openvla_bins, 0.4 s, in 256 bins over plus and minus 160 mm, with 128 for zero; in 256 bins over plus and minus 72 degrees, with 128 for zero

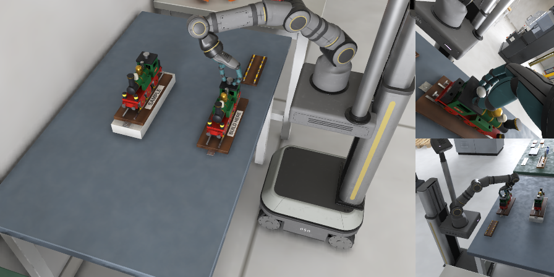R 74 -197 1411, 1 67 74, 92 27 -26, 25, tips 12 20 105, 20 58 105, 5 58 105. Base. Camera 1061, -1 -68 -74

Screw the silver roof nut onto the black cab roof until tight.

128 128 128 128 128 128 72 127 131 128 128 127 128 128 127 128 128 128 128
